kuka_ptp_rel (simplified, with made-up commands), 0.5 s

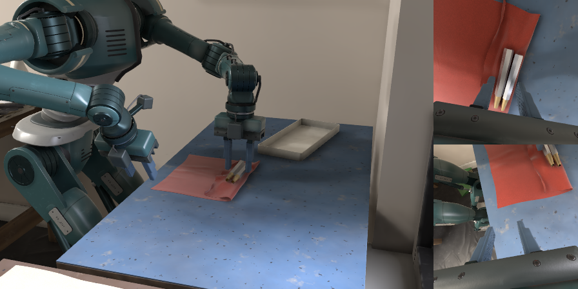R joints 99 97 -117 121 -66 62 -74, 308 -314 72, 3 57 -82, 100 -6 0, 42. L joints 70 -10 -77 59 66 -92 -25, 467 -120 36, -1 -2 -100, 100 -4 -1, 39. Torso joints 318. Base. Camera 760 -1237 475, -28 91 -32, 95 30 1

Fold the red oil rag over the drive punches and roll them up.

R: PTP_REL {A1 -1.07, A2 -1.69, A3 -0.39, A4 3.30, A5 -2.13, A6 -3.43, A7 4.25}
L: PTP_REL {A1 -3.52, A2 13.46, A3 3.45, A4 25.13, A5 2.45, A6 0.80, A7 9.05}
L: GRIP(42.1)
